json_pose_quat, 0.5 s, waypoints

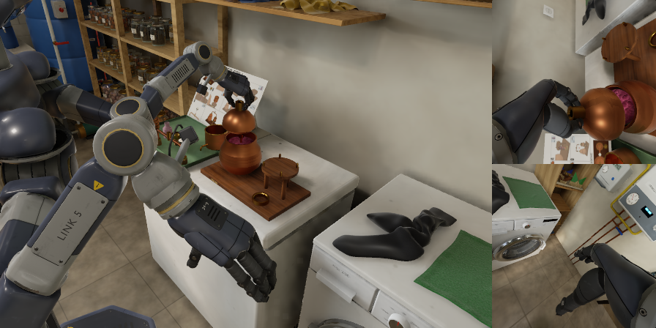R 312 -529 316, 5 1 -100, 71 -70 3, 96, tips 15 -12 123, 21 106 124, 4 106 125, -13 107 122, -28 104 102. L 665 143 270, 30 40 -86, -80 60 0, 21, tips 15 -27 124, 24 -64 126, 6 -64 125, -10 -43 56, -22 -42 51. Base. Camera 170 -837 712, 40 75 -53, 89 -46 2
{"right": {"position": [0.312, -0.529, 0.316], "rotation": [0.006, 0.922, 0.386, 0.022], "gripper": 0.096, "thumb": [0.015, -0.012, 0.123], "index": [0.021, 0.106, 0.124], "middle": [0.004, 0.106, 0.125], "ring": [-0.013, 0.107, 0.122], "little": [-0.028, 0.104, 0.102]}, "left": {"position": [0.665, 0.143, 0.270], "rotation": [0.232, -0.433, 0.863, 0.117], "gripper": 0.021, "thumb": [0.015, -0.027, 0.124], "index": [0.024, -0.064, 0.126], "middle": [0.006, -0.064, 0.125], "ring": [-0.010, -0.043, 0.056], "little": [-0.022, -0.042, 0.051]}, "base": [0.000, 0.000, 0.000]}

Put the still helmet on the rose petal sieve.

{"right": {"rotation": [0.006, 0.920, 0.392, 0.020]}, "left": {"position": [0.667, 0.131, 0.251], "rotation": [0.233, -0.433, 0.863, 0.116], "gripper": 0.008, "thumb": [0.017, -0.058, 0.112], "index": [0.021, -0.047, 0.120], "middle": [0.006, -0.049, 0.118]}}
